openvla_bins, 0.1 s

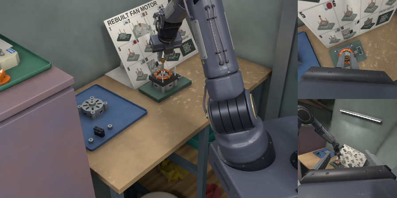R 449 -388 1149, -94 -9 33, 25 -84 48, 110. L 53 -162 1456, -8 50 86, 95 -21 21, 15. Base. Camera 857, -5 -82 -58

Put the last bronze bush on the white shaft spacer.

128 128 128 128 128 128 255 128 130 129 128 128 128 20 128 128 128
